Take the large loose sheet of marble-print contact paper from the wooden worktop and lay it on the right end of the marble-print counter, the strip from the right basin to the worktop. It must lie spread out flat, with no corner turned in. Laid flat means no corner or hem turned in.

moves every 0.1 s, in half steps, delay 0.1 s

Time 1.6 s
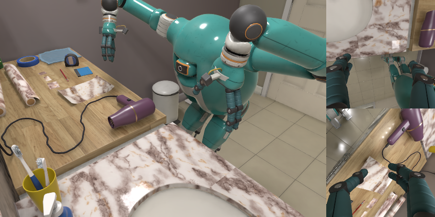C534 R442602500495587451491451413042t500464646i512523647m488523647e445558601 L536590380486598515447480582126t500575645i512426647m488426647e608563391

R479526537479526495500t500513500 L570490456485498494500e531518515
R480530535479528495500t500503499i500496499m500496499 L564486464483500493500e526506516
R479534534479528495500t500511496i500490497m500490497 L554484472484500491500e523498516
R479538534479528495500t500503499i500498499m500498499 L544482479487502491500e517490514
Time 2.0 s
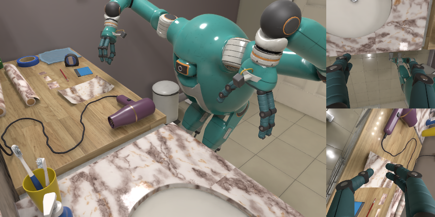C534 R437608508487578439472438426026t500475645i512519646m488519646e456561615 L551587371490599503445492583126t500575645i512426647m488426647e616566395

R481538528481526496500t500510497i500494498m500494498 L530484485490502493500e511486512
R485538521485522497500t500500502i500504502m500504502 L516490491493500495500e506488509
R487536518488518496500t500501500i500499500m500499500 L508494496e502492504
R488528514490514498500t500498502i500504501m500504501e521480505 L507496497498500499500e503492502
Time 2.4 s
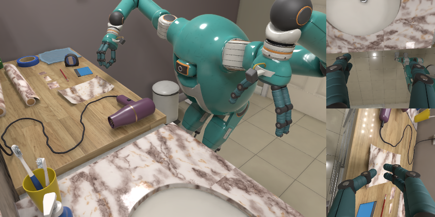C534 R433616513478570432458431441016t500482644i512515646m488515646e465562623 L557584368495600497446499584126t500575645i512426647m488426647e619564397

R490520510493510500500t500499501e515464496 Le502496501
R497514505496506499500i500503501m500503501e509460487
R500512500e503462482
R500514500498504499500e500470483
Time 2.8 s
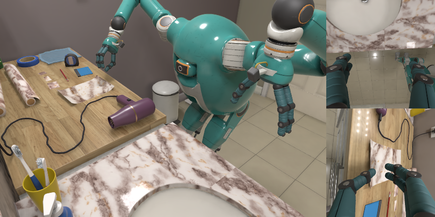C534 R431620514475567430454428448020t500481645i512518647m488518647e468554621 L558584367495600497446500584126t500575645i512426647m488426647e619564398

R496512502497504500500e500476486
R498512503496504499500e500478486
R498512503e499480487
R498510503498504499500e498486489
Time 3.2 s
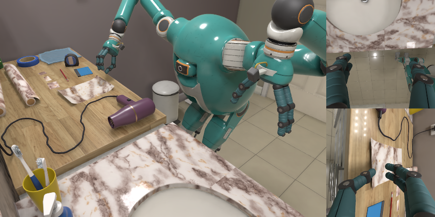C534 R431622515473565429452427451021t500480645i512518647m488518647e468550619 L558584368495600497446500584126t500575645i512426647m488426647e619564398

R496510502497504500500e498488489
R500512500497502500500e495492489
R501514498498502499500e491504496
R500514500
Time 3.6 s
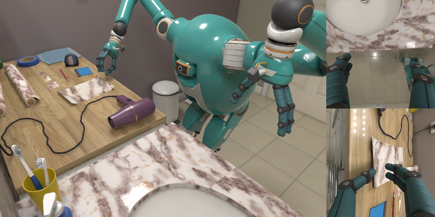C534 R431625515472564429451427453021t500480645i512518647m488518647e468547616 L558584368495600497446500584126t500575645i512426647m488426647e619564398

R499512502
R499506502
hold
hold
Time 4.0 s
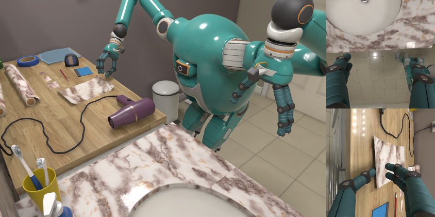C534 R430627515472564429450427453021t500480645i512518647m488518647e466549617 L558584368495600497446500584126t500575645i512426647m488426647e619564398

R500502500
R498510499
R497520498
R490524493
R485522487
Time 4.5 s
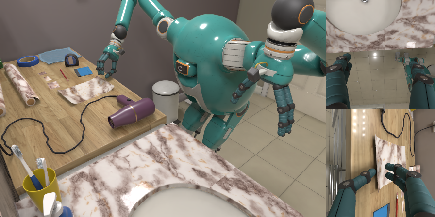C534 R430629515472564429450427453021t500480645i512518647m488518647e465552617 L558584368495600497446500584126t500575645i512426647m488426647e619564398

R483514483
R481506482
R483502486
R486502488t500498501
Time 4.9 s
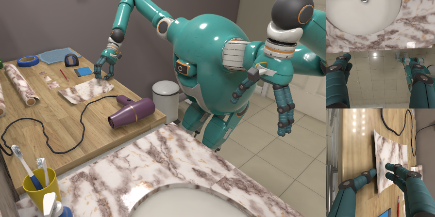C534 R426632511472564429450427454019t500482645i512518647m488518647e459559617 L558584368495600497446500584126t500575645i512426647m488426647e619564398

R491502491t500497501
R493502495
R495500497t500496501
hold
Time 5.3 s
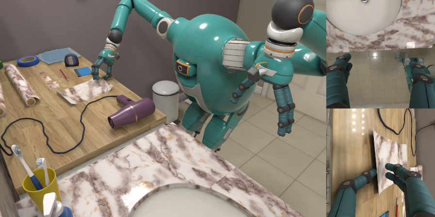C534 R424632510472564429450427453018t500483645i512518647m488518647e457562617 L558584368495600497446500584126t500575645i512426647m488426647e619564398

Rt500496502
Rt500496502
Rt500499501i500491500m500491500
Rt500514499i500489499m500489499
Rt500512501i500489499m500489499
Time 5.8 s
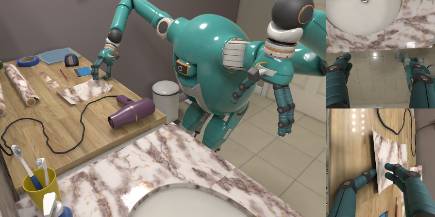C534 R424632509472564429450427454015t500482645i512515647m488515647e457563617 L558584368495600497446500584126t500575645i512426647m488426647e619564398

Rt500510500
Ri500497499m500497499
R500500500
hold
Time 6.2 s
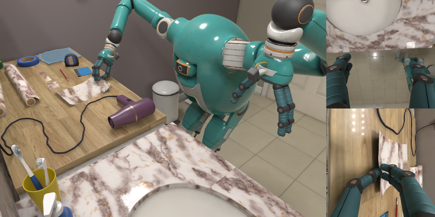C534 R424632509472564429450427454000t500493646i512507646m488507646e457563617 L558584368495600497446500584126t500575645i512426647m488426647e619564398

hold
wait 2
R500492500
R500484500
R500468500
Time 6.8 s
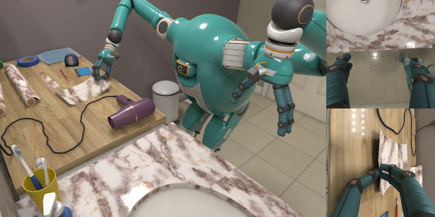C534 R424631509471564429450427454000t500493646i512507646m488507646e457562617 L558584368495600497446500584126t500575645i512426647m488426647e619564398

R500454497
R498436496
R496422495
R497410490
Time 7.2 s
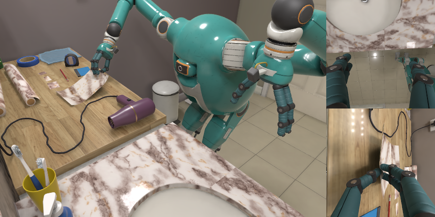C534 R424622509471564429450427454000t500493646i512507646m488507646e461556617 L558584368495600497446500584126t500575645i512426647m488426647e619564398

R496406485
R494404481500498497500
R492408477
R490418473
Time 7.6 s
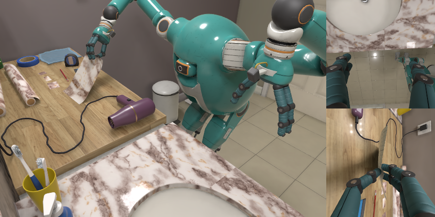C534 R423601506472565429451427453000t500493646i512507646m488507646e464552617 L558584368495600497446500584126t500575645i512426647m488426647e619564398

R490430473
R489450480
R492472487
R497488493
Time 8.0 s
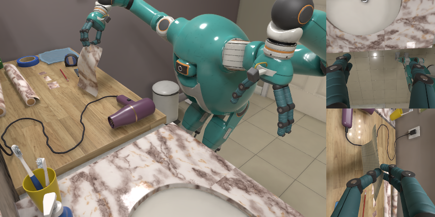C534 R421586501472565429450427453000t500493646i512507646m488507646e453565614 L558584367495600497446500584126t500575645i512426647m488426647e619564398

hold
R500500500
hold
hold
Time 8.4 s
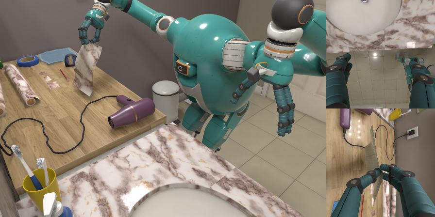C534 R420584500472565429450427453000t500493646i512507646m488507646e450567612 L558584368495600497446500584126t500575645i512426647m488426647e619564398

hold
hold
hold
hold
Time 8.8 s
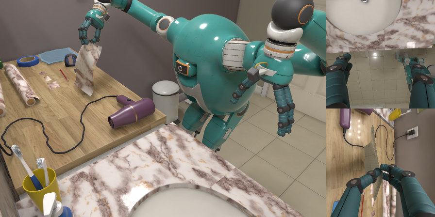C534 R420584500472565429450427453000t500493646i512507646m488507646e451567612 L558584368495600497446500584126t500575645i512426647m488426647e619564398

hold
hold
hold
hold
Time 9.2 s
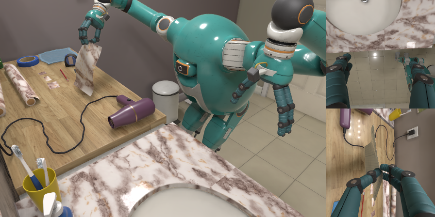C534 R420584500472565429450427453000t500493646i512507646m488507646e451567612 L558584368495600497446500584126t500575645i512426647m488426647e619564398

hold
R504492491
R512484479
R521472459
R531460441
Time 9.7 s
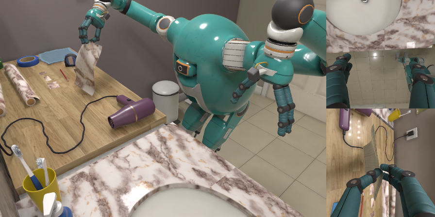C534 R421582498472564429450427453000t500493646i512507646m488507646e447570609 L558584368495600497446500584126t500575645i512426647m488426647e619564398

R540454425500502500500
R547454416
R547460411500502500500
R549466410500502500500
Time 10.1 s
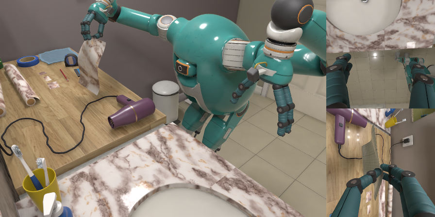C534 R430573483471565429450427454000t500493646i512507646m488507646e433574587 L558584368495600497446500584126t500575645i512426647m488426647e619564398

R551472409500502500500
R553478407499502502500
R551486406499502502500
R551492406500502500500
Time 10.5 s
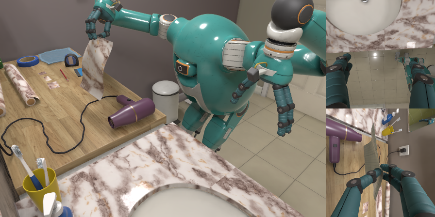C534 R441567463470565430449427454000t500493646i512507646m488507646e428569560 L558584367495600497446500584126t500575645i512426647m488426647e619564398

R551496406500504500500e518472398
R552498405e526476401
R554500406499502502500e532482405 L500500500
R553502407e540480408
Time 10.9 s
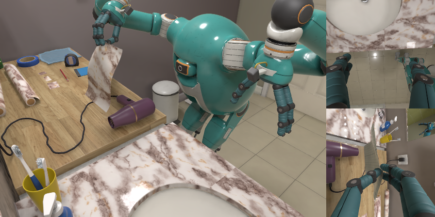C534 R452565442469565431448427455000t500493646i512507646m488507646e433563536 L558584368495600497446500584126t500575645i512426647m488426647e620563398

R551502406500502500500
R551502406498502499500
R553502407497502500500
R551504409
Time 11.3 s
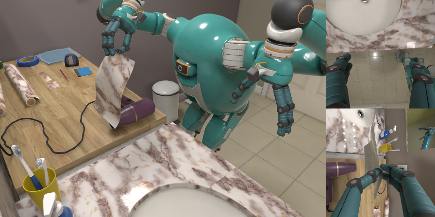C534 R464566421468565431447427456000t500493646i512507646m488507646e443559516 L558584368495600497446500584126t500575645i512426647m488426647e620563398

R551506406499502502500
R550512408e573490431
R550526411e574496437
R543542421497502500500
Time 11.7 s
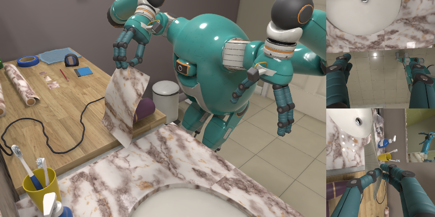C534 R476567401466565432447427457000t500493646i512507646m488507646e458557499 L558584367495600497446500584126t500575645i512426647m488426647e619563398

R531568441
R520588468
R516602491
R519602511
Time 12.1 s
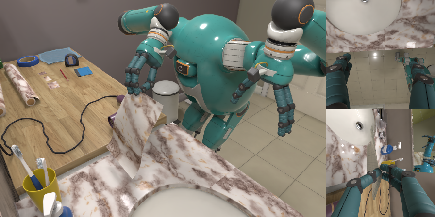C534 R483581388465564432447427458000t500493646i512507646m488507646e468564490 L558584367495600497446500584126t500575645i512426647m488426647e619564398

R530598523e482546502
R540594533
R547586538
R547582538
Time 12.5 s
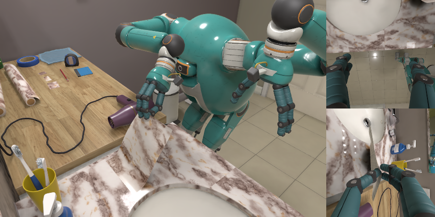C534 R490603392466564431447426458000t500493646i512507646m488507646e464575490 L558584368495600497446500584126t500575645i512426647m488426647e620563398

R540576533
R533572526e501532498
R522564518
R514556512
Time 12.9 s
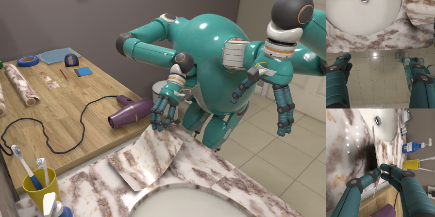C534 R499621399466564431446427458000t500493646i512507646m488507646e464584490 L558584368495600497446500584126t500575645i512426647m488426647e619564398

R509546509
R505536503
R502524501
R500516500
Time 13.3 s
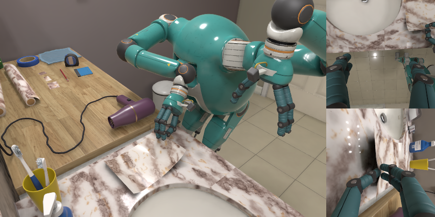C534 R501631401466564431446427458000t500493646i512507646m488507646e464590490 L558584368495600497446500584126t500575645i512426647m488426647e619564398

hold
hold
hold
hold
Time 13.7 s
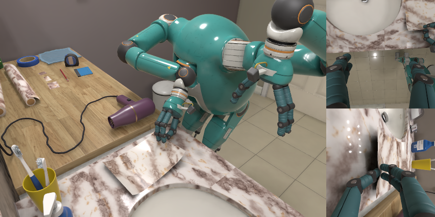C534 R501633401466564431446427458000t500493646i512507646m488507646e464592490 L558584368495600497446500584126t500575645i512426647m488426647e619564398

Rt500489499i500510501m500509501
Rt500478499i500521501m500520501
Rt500476499i500522501m500523501
Rt500486500i500514500m500515500
Rt500495500i500505500m500506500
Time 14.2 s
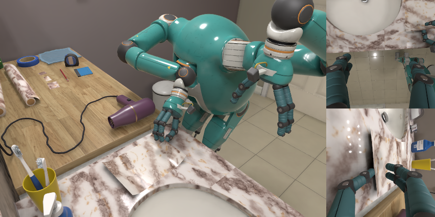C534 R501633401466564431446427458029t500476645i512523647m488522647e464592490 L558584368495600497446500584126t500575645i512426647m488426647e619564398

Rt500496501
hold
Rt500495502
R503502502
R508500506t500494502
R515494513
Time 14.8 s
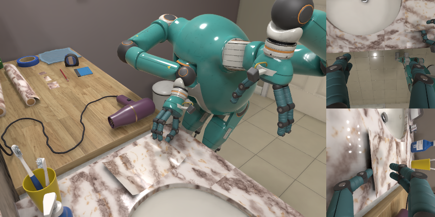C534 R501632401466564431446427458037t500474645i512528647m488528647e464592490 L558584368495600497446500584126t500575645i512426647m488426647e619564398

R522482520t500494501e506484495
R524464524
R523444523t500500499
R517434521t500503499
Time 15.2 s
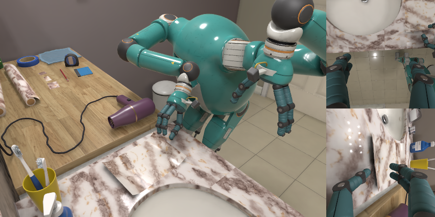C534 R505628405466564431446427458043t500468646i512528647m488528647e465589489 L558584367495600497446500584126t500575645i512426647m488426647e619563398

R511428520e501456498
R507436515
R505456511
R502476504
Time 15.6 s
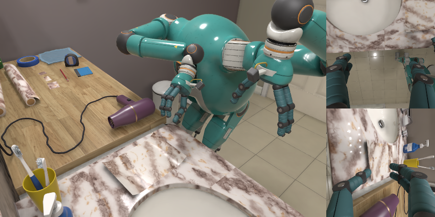C534 R508613410466564431446427458041t500470645i512528647m488528647e465581489 L558584368495600497446500584126t500575645i512426647m488426647e619564398

hold
hold
hold
hold
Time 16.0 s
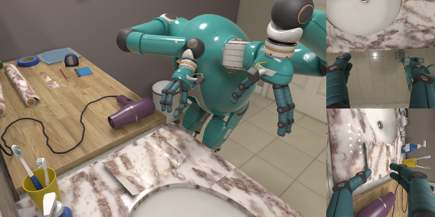C534 R508610410466564431446427458040t500471645i512528647m488528647e465579489 L558584368495600497446500584126t500575645i512426647m488426647e619564398

hold
hold
hold
hold
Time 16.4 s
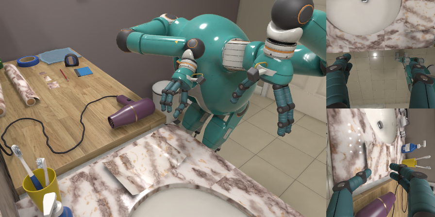C534 R508610410466564431446427458040t500471645i512528647m488528647e465579489 L558584368495600497446500584126t500575645i512426647m488426647e619564398

hold
hold
hold
hold
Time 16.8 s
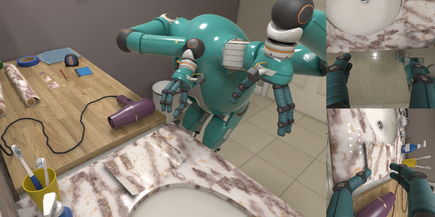C534 R508610410466564431446427458040t500471645i512528647m488528647e465579489 L558584368495600497446500584126t500575645i512426647m488426647e619564398

done
